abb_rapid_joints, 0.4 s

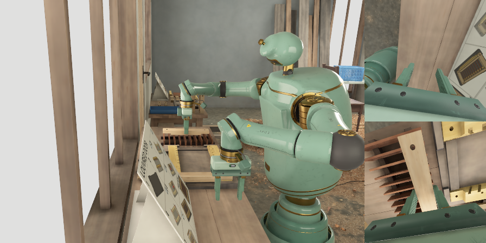R joints 83 61 -68 112 123 -120 90, 482 -310 82, 1 -1 -100, 1 100 -1, 40. L joints 93 81 -82 127 122 -108 -10, 399 362 84, 0 0 -100, 100 1 0, 56. Torso joints 229. Base. Camera 598 1220 553, -6 -96 -27, -100 6 2
T_ROB_R: MoveAbsJ [83.2,61.3,-68.5,111.7,123.1,-120.0,89.6], vmax, fine, tool0;
T_ROB_R: g_MoveTo 39.6;
T_ROB_L: MoveAbsJ [93.2,81.3,-82.5,126.6,122.3,-108.4,-9.6], vmax, fine, tool0;
T_ROB_L: g_MoveTo 55.9;
Set_torso [229.1];
Set_base [0.0,0.0,0.0];

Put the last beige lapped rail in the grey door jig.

T_ROB_R: MoveAbsJ [86.5,52.3,-74.0,118.5,123.2,-119.9,104.5], vmax, fine, tool0;
T_ROB_R: g_MoveTo 29.5;
